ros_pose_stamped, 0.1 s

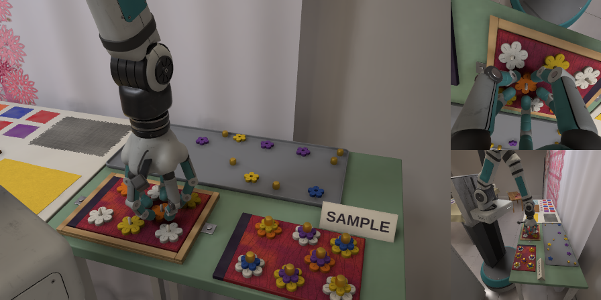R 407 90 35, 0 0 -100, 27 96 0, 39, tips 0 -28 147, 26 -8 146, 16 22 147, -16 22 147, -26 -9 146. Base. Camera 65 -366 491, 63 56 -53, 65 -76 -3
pose: {position: {x: 0.4069, y: 0.0902, z: 0.0351}, orientation: {x: -0.139, y: -0.990, z: -0.001, w: 0.000}}
gripper: {position: 0.0388}
thumb: {thumb_x: 0.0000, thumb_y: -0.0277, thumb_z: 0.1468}
index: {index_x: 0.0256, index_y: -0.0082, index_z: 0.1463}
middle: {middle_x: 0.0160, middle_y: 0.0224, middle_z: 0.1468}
ring: {ring_x: -0.0157, ring_y: 0.0220, ring_z: 0.1467}
little: {little_x: -0.0259, little_y: -0.0085, little_z: 0.1464}
base: {forward: 0.0000, left: 0.0000, turn_left: 0.000}

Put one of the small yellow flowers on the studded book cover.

pose: {position: {x: 0.4117, y: 0.0887, z: 0.0474}, orientation: {x: -0.139, y: -0.990, z: -0.001, w: 0.000}}
gripper: {position: 0.0389}
thumb: {thumb_x: 0.0000, thumb_y: -0.0275, thumb_z: 0.1467}
index: {index_x: 0.0260, index_y: -0.0082, index_z: 0.1463}
middle: {middle_x: 0.0161, middle_y: 0.0225, middle_z: 0.1470}
ring: {ring_x: -0.0155, ring_y: 0.0212, ring_z: 0.1466}
little: {little_x: -0.0263, little_y: -0.0087, little_z: 0.1464}
base: {forward: -0.0001, left: 0.0000, turn_left: 0.000}
